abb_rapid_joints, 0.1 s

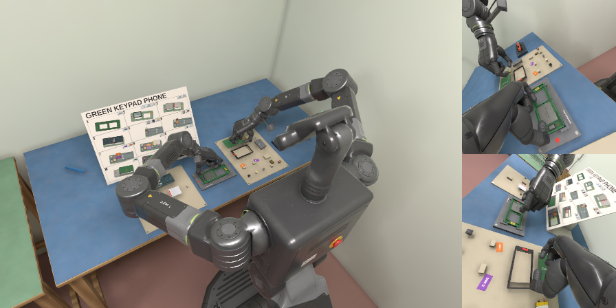R joints -66 147 32 87 -10 26 100, 517 -180 46, 0 0 -100, 35 93 0, 13, tips 17 28 106, 18 67 108, 6 44 74, -10 40 66, -22 39 60. L joints 77 27 -90 81 111 -58 -45, 453 19 28, -17 0 -98, 0 100 0, 29, tips 16 -17 107, 16 -77 107, 6 -44 74, -10 -40 66, -21 -39 60. Torso joints 295. Base. Camera -212 437 1015, 53 -41 -74, -54 -84 9
T_ROB_R: MoveAbsJ [-66.4,146.7,31.9,86.8,-10.2,26.1,100.4], vmax, fine, tool0;
T_ROB_R: g_MoveTo 12.5;
T_ROB_R: Set_thumb [16.8,27.5,106.0];
T_ROB_R: Set_index [17.7,66.6,108.0];
T_ROB_R: Set_middle [6.0,43.5,74.4];
T_ROB_R: Set_ring [-9.7,40.0,66.3];
T_ROB_R: Set_little [-21.6,39.0,60.0];
T_ROB_L: MoveAbsJ [76.9,27.3,-90.1,80.7,110.7,-58.0,-44.5], vmax, fine, tool0;
T_ROB_L: g_MoveTo 28.6;
T_ROB_L: Set_thumb [15.9,-16.7,106.6];
T_ROB_L: Set_index [16.0,-77.0,107.3];
T_ROB_L: Set_middle [6.2,-43.5,74.4];
T_ROB_L: Set_ring [-9.9,-39.9,65.8];
T_ROB_L: Set_little [-21.1,-38.8,59.9];
Set_torso [295.4];
Set_base [0.0,0.0,0.0];

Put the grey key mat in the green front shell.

T_ROB_R: MoveAbsJ [-66.4,146.7,31.9,86.9,-10.2,26.0,100.5], vmax, fine, tool0;
T_ROB_R: g_MoveTo 12.2;
T_ROB_R: Set_thumb [16.8,27.2,106.3];
T_ROB_R: Set_index [17.7,66.7,108.0];
T_ROB_R: Set_middle [6.0,43.6,74.6];
T_ROB_R: Set_ring [-9.8,40.1,65.5];
T_ROB_R: Set_little [-21.4,39.0,60.1];
T_ROB_L: MoveAbsJ [77.0,29.7,-90.6,83.7,109.1,-55.3,-40.0], vmax, fine, tool0;
T_ROB_L: g_MoveTo 27.1;
T_ROB_L: Set_thumb [15.9,-18.7,106.6];
T_ROB_L: Set_index [16.0,-76.0,107.3];
T_ROB_L: Set_middle [6.2,-43.5,74.5];
T_ROB_L: Set_ring [-9.9,-39.9,65.6];
T_ROB_L: Set_little [-20.9,-38.7,59.9];
Set_base [0.1,-0.2,0.0];
